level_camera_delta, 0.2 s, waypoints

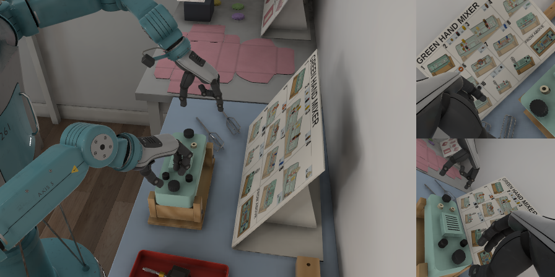R -84 600 589, 17 98 13, 78 -21 59, 32, tips 15 23 124, 24 70 125, 7 70 125. L -20 617 851, -1 100 -4, -97 0 22, 55, tips 16 1 125, 15 -93 127, 6 -44 74. Base. Camera 768, -1 65 76, 100 1 0

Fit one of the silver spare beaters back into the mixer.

R500500500500500500499t499500500i500500500m500500500 L510505520499488500488t499490490i500506494m500500500 B500500500
